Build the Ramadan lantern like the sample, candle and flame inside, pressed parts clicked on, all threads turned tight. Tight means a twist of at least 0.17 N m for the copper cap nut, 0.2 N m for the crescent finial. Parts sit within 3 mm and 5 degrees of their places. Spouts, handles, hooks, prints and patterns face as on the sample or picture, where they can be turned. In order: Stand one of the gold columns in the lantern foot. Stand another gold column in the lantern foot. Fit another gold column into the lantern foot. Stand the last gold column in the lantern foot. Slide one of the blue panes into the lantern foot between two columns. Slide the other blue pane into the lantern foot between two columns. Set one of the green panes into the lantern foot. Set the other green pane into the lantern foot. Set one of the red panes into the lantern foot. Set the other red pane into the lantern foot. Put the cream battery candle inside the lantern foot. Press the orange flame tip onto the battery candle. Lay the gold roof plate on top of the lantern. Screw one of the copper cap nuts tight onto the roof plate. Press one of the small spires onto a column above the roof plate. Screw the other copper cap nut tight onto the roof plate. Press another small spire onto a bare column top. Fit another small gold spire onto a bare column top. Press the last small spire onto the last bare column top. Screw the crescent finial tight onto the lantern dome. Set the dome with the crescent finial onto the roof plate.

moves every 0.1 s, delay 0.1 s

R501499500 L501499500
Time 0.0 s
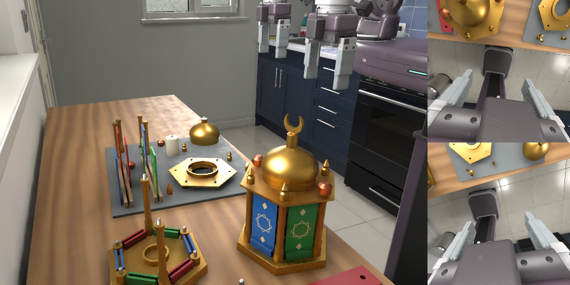C522 R539532493500600500469500595094e584422497 L557537425501600500469500595094e602428417

B500500497
B501500491
B501500481
B502499472
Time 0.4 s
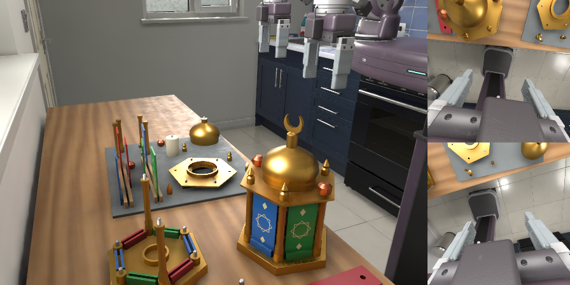C522 R539532494500600500470500595094e584422498 L556537426501600500471500596094e601428417

B502499463
B503499454
B504499445
B504498439
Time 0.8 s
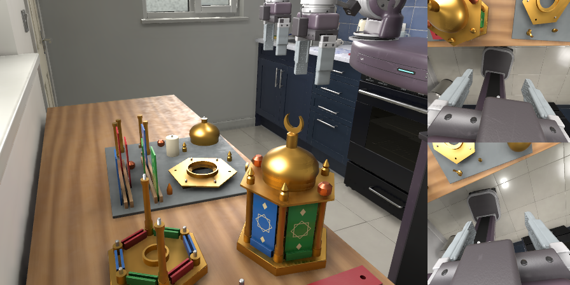C522 R543532507500600500482500598094e588422504 L552537436501600500483500599094e596428421

B504498433
B504498428
B505499425
B505498421
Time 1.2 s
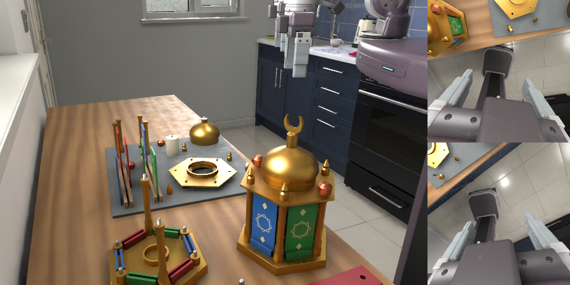C522 R552532525500600500503500600094e595422513 L546537455501600500503500600094e587428430

B505498418
B505498419
B506498418
B505498421
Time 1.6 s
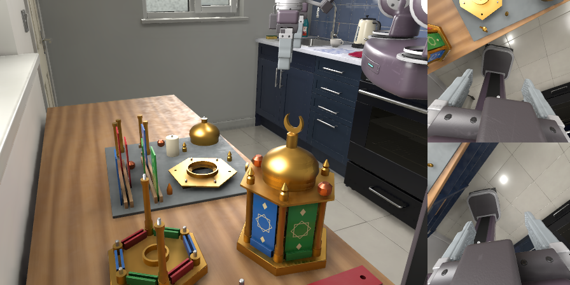C522 R568532544500600500527500596094e607422521 L546537477501600500528500596094e579428443

B505498423
B505498427
B504499432
B504499438
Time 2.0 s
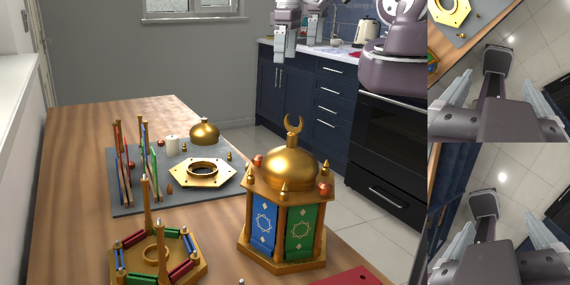C522 R587532558500600500548500588094e619422527 L550537497501600500548500587094e575428457

B504499444
B503499452
B502499460
B502499470
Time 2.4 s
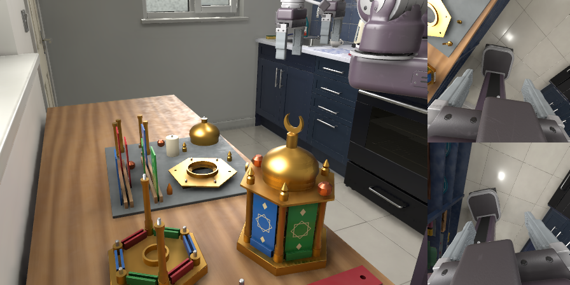C522 R602532564500600500561500579094e629422529 L555537511500600499562500579094e574428468

B502499479
R500499498 B501500488
B500501493
B502506487
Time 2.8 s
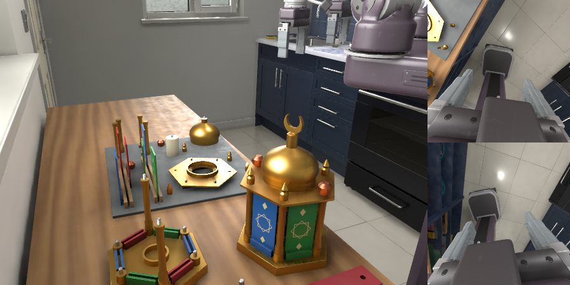C522 R607532566500600500566500575094e634422529 L558537515500600499566500575094e574428472

B505512473
B507518457
B509524444
B511528435
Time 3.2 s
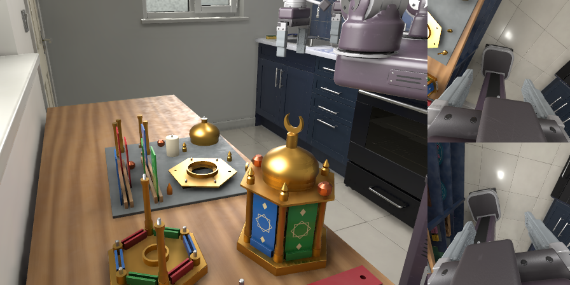C522 R612532565500600500573500569094e634422526 L558537519500600499573500568094e570428474

B512529431
B513529429
B512529431
B511526438
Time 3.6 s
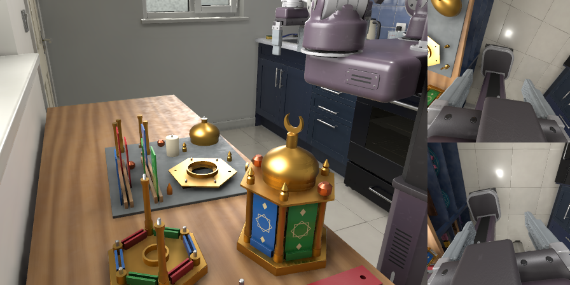C522 R620532560500600500585500552094e635422518 L558537527500600500586500552094e561428480

B509522448
B506516462
B503510477
hold
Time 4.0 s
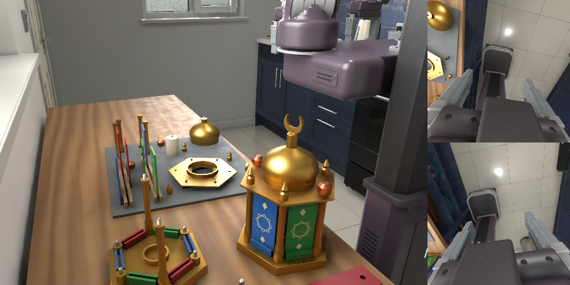C522 R624532557500600500591500540094e634422512 L558537532500600499592500540094e555428486

hold
hold
hold
hold
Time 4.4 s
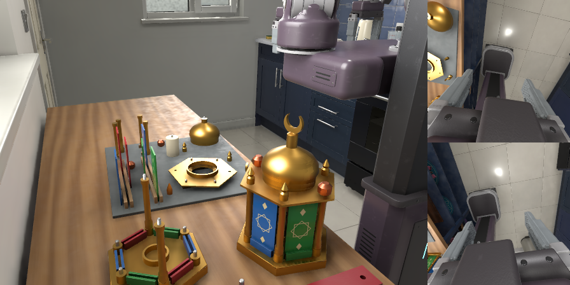C522 R626532556500600500592500539094e634422512 L559537532500600499592500539094e555428487

hold
hold
hold
hold
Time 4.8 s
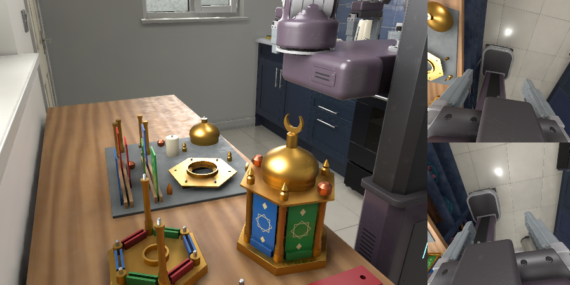C522 R625532556500600500592500539094e633422512 L559537532500600499592500539094e555428487

L496500498
L490502496
L480505493
L471507491
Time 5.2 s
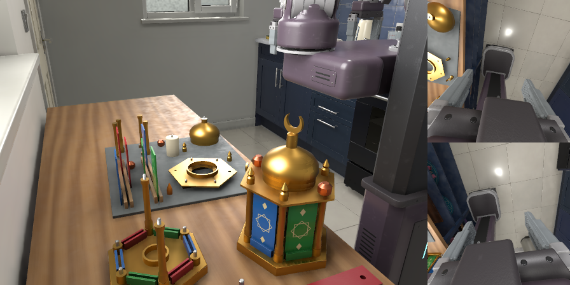C522 R626532556500600500592500539094e633422512 L556537532500600499592500539094e554428486

L462510488
L455512486
L450512485
L449513484
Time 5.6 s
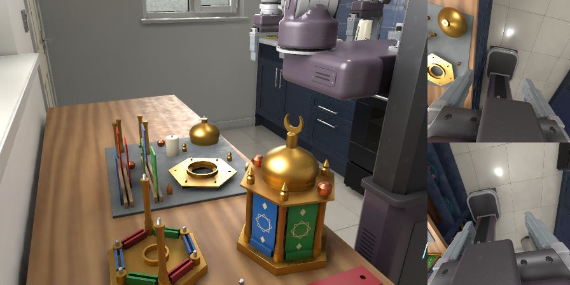C522 R625532556500600500592500539094e633422512 L539542526501600500592499539094e547428487

L449513485
L448513485
L448513484500501502500
L450513484
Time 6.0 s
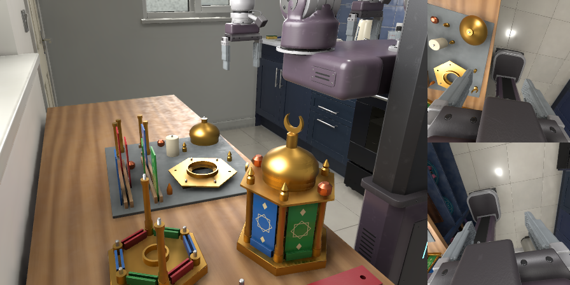C522 R625532556500600500592500539094e634422512 L518548520502600500592499539094e535431487

L450513485
L450513485
L449513484
L449513484
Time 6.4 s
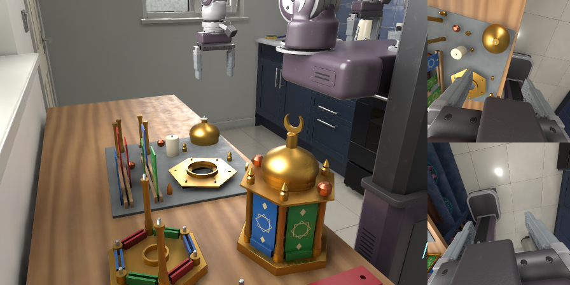C522 R625532556500600500592500539094e634422512 L497554514501600500593499538094e522436487

L450513485
L450513485
L449512485
L450512484
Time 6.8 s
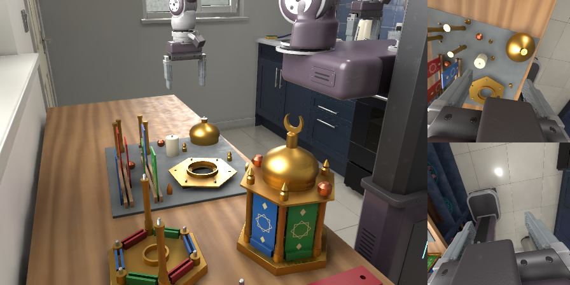C522 R625532556500600500592500539094e634422512 L475560507501600500593499538094e507443485

L450513485
L450513485
L451513485
L450513485
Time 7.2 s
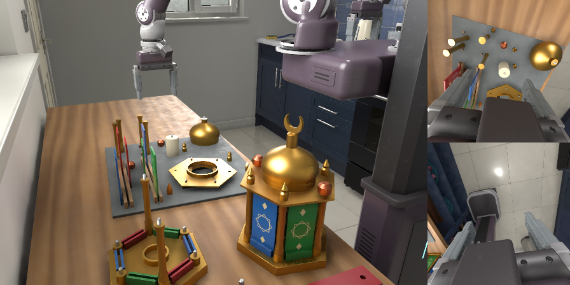C522 R625532556500600500592500539094e634422512 L454565501501600500593499538094e495453481

L451512486
L454512486500501502500
L460510488
L468508490
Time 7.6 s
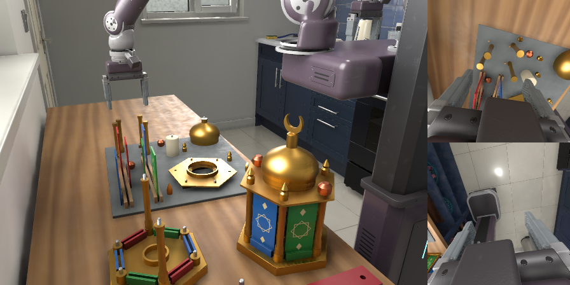C522 R625532556500600500592500539094e634422512 L433571495501600500593499537094e483467477

L478505493
L487502496
L494500498
hold
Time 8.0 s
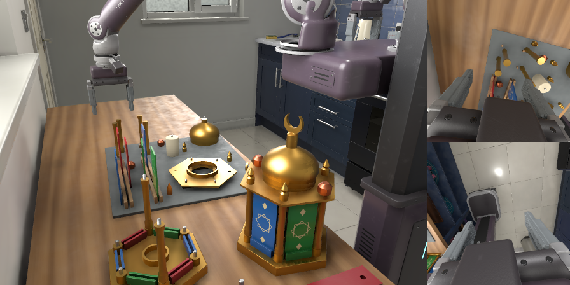C522 R625532556500600500592500539094e634422512 L424573492500600500593500537094e479476475

hold
hold
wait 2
L502497500
hold
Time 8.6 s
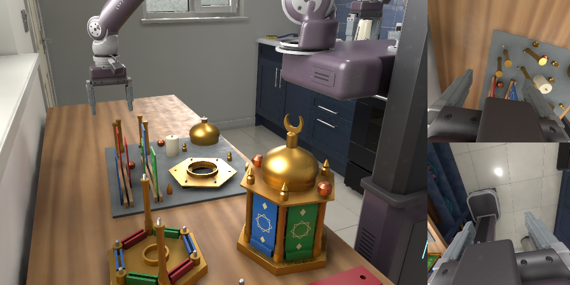C522 R625532556500600500592499539094e634422512 L424574492500600500593500537094e479476475

hold
hold
L501499499500500500460
L501499499500500500460
L502499499500500500460
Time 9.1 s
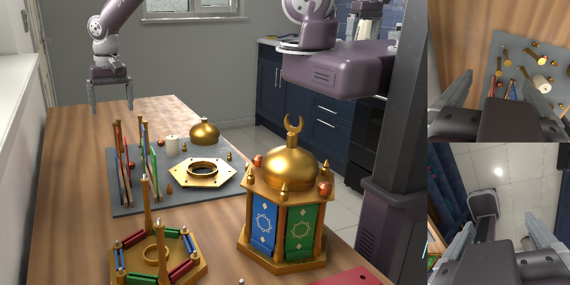C522 R625532556500600500592500539094e634422512 L424573492500600500593500537082e479476475

L502498500500500500476
hold
hold
L501500499
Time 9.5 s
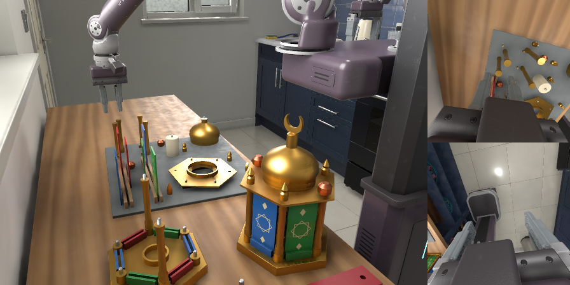C522 R625532556500600500592499539094e634422512 L425573492500600500593500537030e479476475

L502503498
L502507497
L503514497
L503521497500500500500
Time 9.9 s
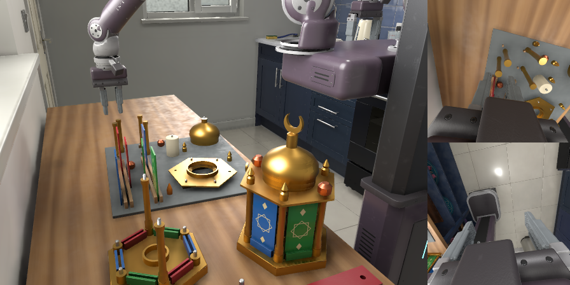C522 R625532556500600500592500539094e634422512 L425575492500600500593500537030e478477475

L503524497
L502522499
L502516500
L502510500
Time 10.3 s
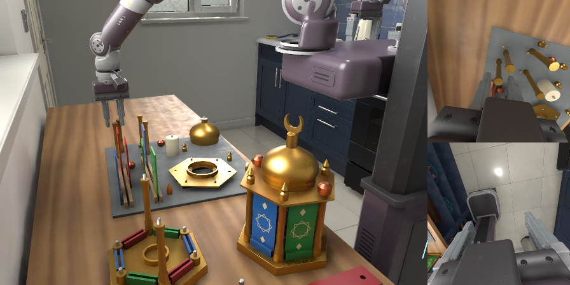C522 R625532556500600500592500539094e634422512 L425585491500600500593500537030e477484475

L501504499
hold
hold
hold
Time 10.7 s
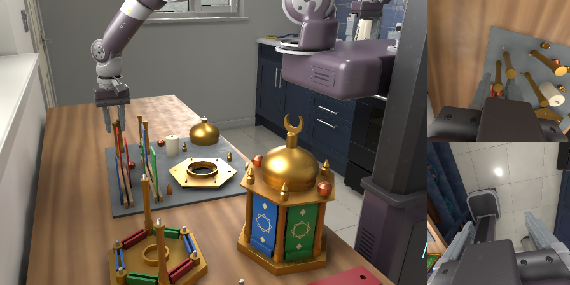C522 R625532556500600500592500539094e634422512 L425588491500600500593500537030e477487475

L501499500500500500470
hold
hold
hold
L501496500
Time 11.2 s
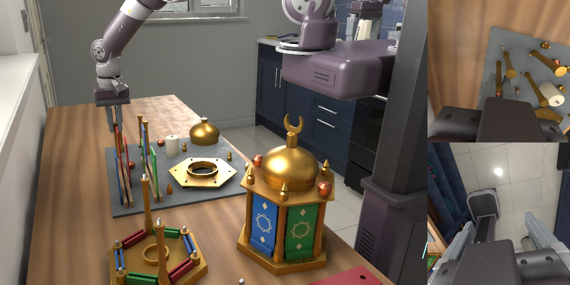C522 R625532556500600500592500539094e634422512 L425588491500600500593500537014e477487475

L501491500
L504482499
L508472497
L513460495
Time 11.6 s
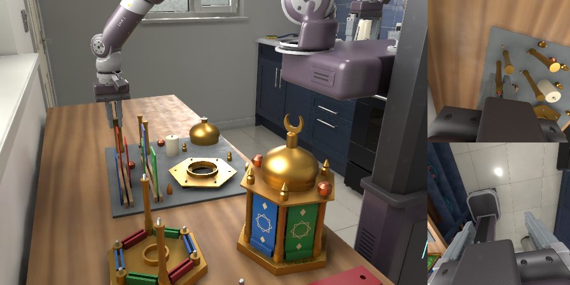C522 R625532556500600500592499539094e634422512 L426583491500600500593500537014e477483475

L518452493
L522449489
L523451483
L524457473
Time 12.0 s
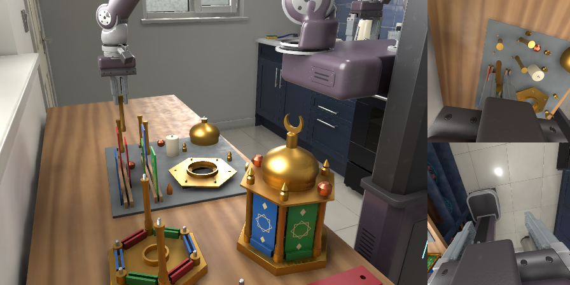C522 R625532556500600500592499539094e634422512 L433564487499600500593501537014e483464473

L523466462
L523476454
L521484449
L520489446
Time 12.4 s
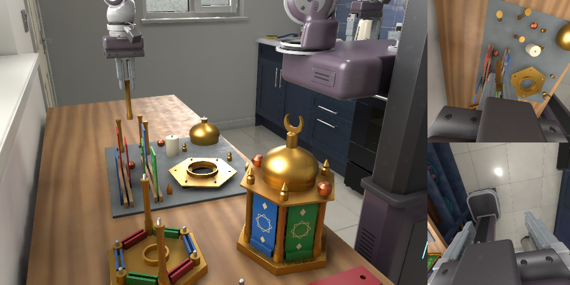C522 R625532556500600500592499539094e633422512 L443551471499600501593500537014e492447463

L520491445
L521492445
L521492445
L521495446
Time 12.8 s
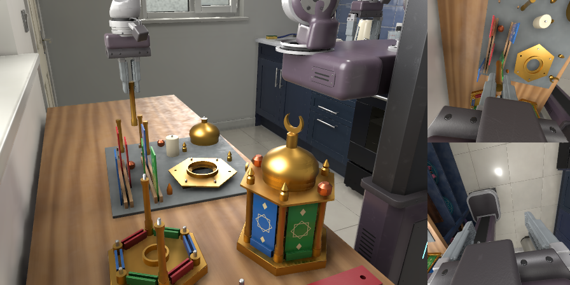C522 R625532556500600500592500539094e633422512 L452548449500600501593500537014e498440451

L523499446
L523505447
L524510448
L525516449
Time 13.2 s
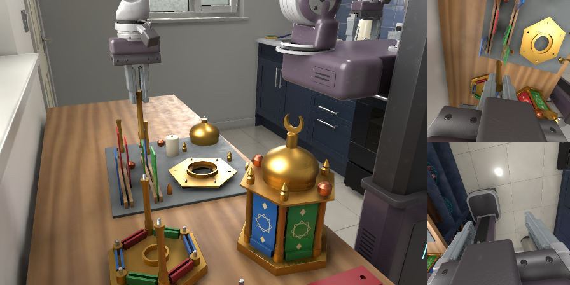C522 R625532556500600500592500539094e633422512 L461549427500600501593500537014e503438439

L526519451
L526522452
L526523453
L526522453
